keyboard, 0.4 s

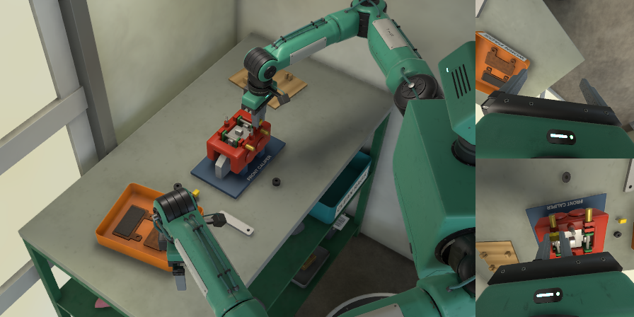R 60 1247 1267, -1 100 1, -59 1 -81, 19. L -128 1213 761, 0 100 0, 3 0 -100, 110. Base. Camera 1415, 0 74 67, 100 0 0

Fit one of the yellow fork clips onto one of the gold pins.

R> f3 x19
